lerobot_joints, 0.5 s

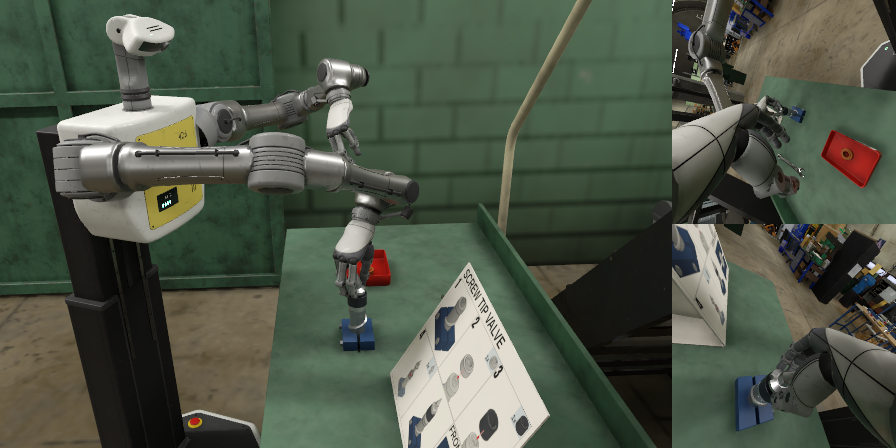R joints 97 13 -102 64 -77 102 -10, 565 17 138, 0 0 -100, -26 -97 0, 32, tips 15 26 134, 25 75 135, 7 75 135, -11 47 60. L joints 12 81 13 119 -73 79 117, 446 349 336, 44 12 -89, -3 99 12, 53, tips 13 -16 134, 26 -85 136, 7 -85 135, -11 -44 71. Torso joints 802. Base. Camera 914 -1044 784, -32 86 -40, 94 34 -2
{"right_j1.pos": 97.2, "right_j2.pos": 13.2, "right_j3.pos": -102.5, "right_j4.pos": 63.6, "right_j5.pos": -77.3, "right_j6.pos": 102.2, "right_j7.pos": -10.5, "right_grip.pos": 31, "right_thumb_x.pos": 14.6, "right_thumb_y.pos": 26.3, "right_thumb_z.pos": 134.1, "right_index_x.pos": 25.4, "right_index_y.pos": 75.2, "right_index_z.pos": 134.8, "right_middle_x.pos": 6.9, "right_middle_y.pos": 74.7, "right_middle_z.pos": 135.1, "right_ring_x.pos": -11.1, "right_ring_y.pos": 46.7, "right_ring_z.pos": 60.4, "left_j1.pos": 11.6, "left_j2.pos": 81.1, "left_j3.pos": 12.8, "left_j4.pos": 119.4, "left_j5.pos": -73.4, "left_j6.pos": 78.7, "left_j7.pos": 116.5, "left_grip.pos": 52, "left_thumb_x.pos": 12.8, "left_thumb_y.pos": -15.7, "left_thumb_z.pos": 134.2, "left_index_x.pos": 26.1, "left_index_y.pos": -85.3, "left_index_z.pos": 135.6, "left_middle_x.pos": 7.0, "left_middle_y.pos": -85.4, "left_middle_z.pos": 135.2, "left_ring_x.pos": -10.9, "left_ring_y.pos": -43.5, "left_ring_z.pos": 71.3, "t1.pos": 802.1, "forward.pos": 0.0, "left.pos": 0.0, "turn_left.pos": 0.0}

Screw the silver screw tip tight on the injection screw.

{"right_j1.pos": 88.5, "right_j2.pos": 17.0, "right_j3.pos": -96.9, "right_j4.pos": 51.8, "right_j5.pos": -55.8, "right_j6.pos": 101.2, "right_j7.pos": 32.5, "right_grip.pos": 17, "right_thumb_x.pos": 16.5, "right_thumb_y.pos": 46.1, "right_thumb_z.pos": 128.7, "right_index_x.pos": 24.4, "right_index_y.pos": 68.3, "right_index_z.pos": 133.1, "right_middle_x.pos": 6.6, "right_middle_y.pos": 66.9, "right_middle_z.pos": 132.5, "right_ring_x.pos": -11.1, "right_ring_y.pos": 46.1, "right_ring_z.pos": 60.5, "left_j1.pos": 11.3, "left_j2.pos": 81.0, "left_j3.pos": 13.1, "left_j4.pos": 119.5, "left_j5.pos": -73.4, "left_j6.pos": 78.7, "left_j7.pos": 116.5, "left_grip.pos": 52, "left_thumb_x.pos": 13.2, "left_thumb_y.pos": -15.1, "left_thumb_z.pos": 134.3, "left_index_x.pos": 26.1, "left_index_y.pos": -84.7, "left_index_z.pos": 135.6, "left_middle_x.pos": 6.9, "left_middle_y.pos": -85.3, "left_middle_z.pos": 135.2, "left_ring_x.pos": -11.1, "left_ring_y.pos": -43.6, "left_ring_z.pos": 70.9, "t1.pos": 802.5, "forward.pos": -0.1, "left.pos": 0.2, "turn_left.pos": 0.0}
